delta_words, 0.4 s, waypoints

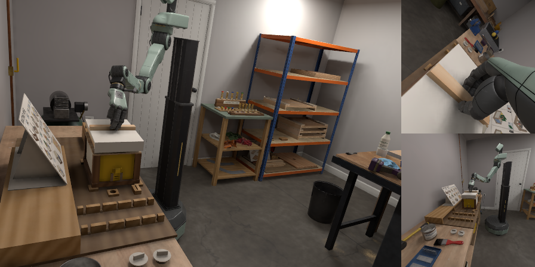R -348 418 1297, -23 97 -12, 47 0 -88, 22, tips 21 34 148, 32 75 150, 8 75 150, -13 52 67. Base. Camera 679, 4 29 96, 99 -15 0

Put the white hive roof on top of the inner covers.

R left 2 down 9 near 2 tipnear 1 close 15t503529490i497485495m499486494r500500500 B500500500
